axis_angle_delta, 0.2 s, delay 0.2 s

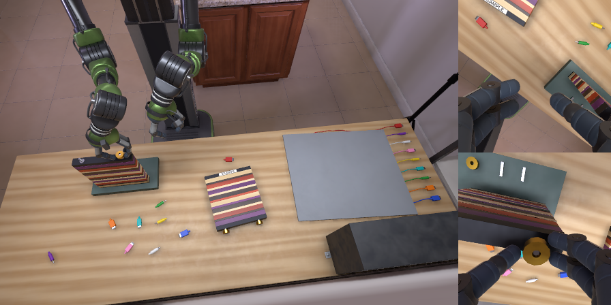R 633 -65 1134, 3 4 -100, -35 94 3, 28, tips 0 -23 145, 12 22 147, -12 22 147. L 595 126 1208, 0 0 -100, 61 -79 0, 31, tips 0 25 145, 12 -24 147, -12 -23 146. Base. Camera 1074 296 1923, -47 3 -88, 7 100 0

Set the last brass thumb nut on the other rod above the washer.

right position: -0.5 -0.2 1.7; rotation: -0.05 0.12 0.99 0.5; gripper: 3.1; thumb: 0.0 0.0 0.0; index: 0.0 0.1 0.0; middle: 0.0 0.2 0.0
left position: 0.0 0.0 0.0; gripper: 3.1; thumb: 0.0 0.0 0.0; index: 0.0 0.0 0.0; middle: 0.0 -0.1 0.0
base: 0.0 0.0 0.0
